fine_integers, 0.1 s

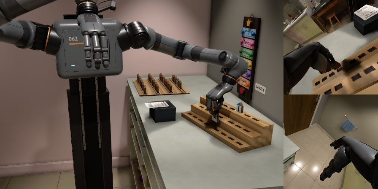R 505 -20 1240, 0 0 -100, 100 0 0, 96, tips 17 -13 122, 29 106 123, 6 107 125, -18 107 121. L 287 522 935, -6 11 -99, -12 99 11, 7, tips 16 -36 123, 25 -59 124, 6 -59 125, -14 -43 57. Base. Camera 1350 -137 1400, -91 27 -30, 29 96 -1
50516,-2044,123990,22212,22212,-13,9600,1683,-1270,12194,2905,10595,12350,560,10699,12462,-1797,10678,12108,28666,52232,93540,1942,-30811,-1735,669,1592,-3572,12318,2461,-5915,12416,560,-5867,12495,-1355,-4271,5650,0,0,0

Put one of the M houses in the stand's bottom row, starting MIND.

50510,-2076,123989,22211,22213,-4,9600,1682,-1267,12194,2905,10594,12350,560,10698,12462,-1797,10676,12109,28952,52376,91440,1634,-30299,-2900,0,1905,-5967,11383,2368,-4752,11953,560,-4486,11800,-1339,-4236,5684,-2,0,5
